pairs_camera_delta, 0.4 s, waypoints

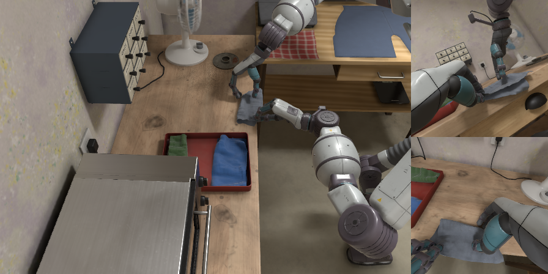R 167 -178 1501, 13 90 41, -93 -4 38, 46, tips 21 25 154, 30 92 155, 6 91 155. L 218 -80 1432, -65 22 73, 67 62 40, 0, tips 22 -49 154, 29 -67 156, 6 -60 154. Base. Camera 1855, -4 -67 -74

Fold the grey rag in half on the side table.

R: position x=+8 y=-35 z=-25 rotation rx=+5.6 ry=-11.3 rz=+5.7 grip=+1 thumb thumb_x=+0 thumb_y=+0 thumb_z=+0 index index_x=+0 index_y=+1 index_z=+0 middle middle_x=+0 middle_y=+0 middle_z=+0 | L: position x=+0 y=+0 z=+0 rotation rx=+0.0 ry=+0.5 rz=-0.1 thumb thumb_x=+2 thumb_y=-25 thumb_z=-10 index index_x=-1 index_y=+17 index_z=-7 middle middle_x=+0 middle_y=+6 middle_z=-3 | base forward=+0 left=+0 turn_left=+0.0
